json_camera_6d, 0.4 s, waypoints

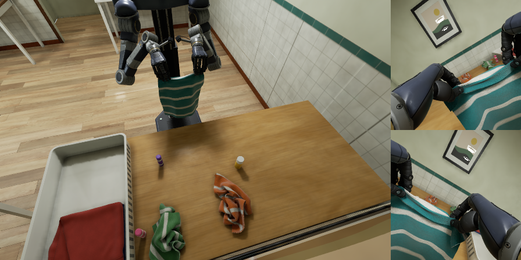R -144 -277 916, 30 87 40, 21 35 -91, 2, tips 14 36 125, 21 51 126, 3 56 127, -13 48 122, -27 49 109. L 6 -311 938, -2 94 35, -21 -35 91, 0, tips 23 -40 124, 22 -57 127, 6 -47 125, -13 -47 122, -28 -49 109. Base. Camera 1733, -1 -59 -80
{"right": {"position": [-0.144, -0.277, 0.916], "rotation": [0.929, -0.361, 0.075, 0.209, 0.348, -0.914], "gripper": 0.002, "thumb": [0.014, 0.036, 0.125], "index": [0.021, 0.051, 0.126], "middle": [0.003, 0.056, 0.127], "ring": [-0.013, 0.048, 0.122], "little": [-0.027, 0.049, 0.109]}, "left": {"position": [0.006, -0.311, 0.938], "rotation": [-0.976, 0.054, -0.209, -0.214, -0.348, 0.913], "gripper": 0.000, "thumb": [0.023, -0.040, 0.124], "index": [0.022, -0.057, 0.127], "middle": [0.006, -0.047, 0.125], "ring": [-0.013, -0.047, 0.122], "little": [-0.028, -0.049, 0.109]}, "base": [0.000, 0.000, 0.000]}

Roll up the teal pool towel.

{"right": {"position": [-0.146, -0.270, 0.926], "rotation": [0.929, -0.363, 0.073, 0.210, 0.354, -0.912], "gripper": 0.000, "thumb": [0.019, 0.069, 0.109], "index": [0.019, 0.031, 0.116], "middle": [0.004, 0.045, 0.120], "ring": [-0.013, 0.048, 0.122], "little": [-0.027, 0.049, 0.109]}, "left": {"position": [0.004, -0.303, 0.947], "rotation": [-0.976, 0.053, -0.211, -0.216, -0.353, 0.910], "gripper": 0.000, "thumb": [0.020, -0.068, 0.110], "index": [0.019, -0.034, 0.118], "middle": [0.005, -0.039, 0.120], "ring": [-0.013, -0.047, 0.122], "little": [-0.028, -0.050, 0.109]}, "base": [0.000, 0.000, 0.000]}
